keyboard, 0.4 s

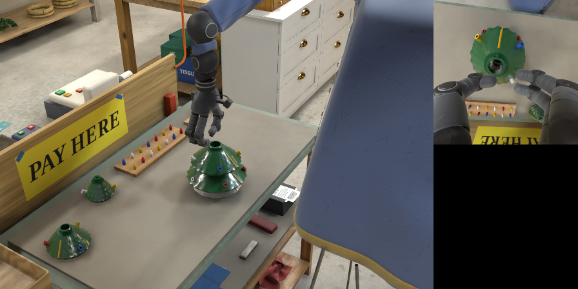R -58 870 1385, -2 100 -1, -51 -2 -86, 33, tips 0 -28 158, 15 27 160, -15 27 160. Base. Camera 1070, -2 54 84, 100 3 0

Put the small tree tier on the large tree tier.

> a86 f6 s54 e13 x10 thumb 0 2 -2 index 0 -5 -1 middle 0 -4 -1 B 0 0 -0.1
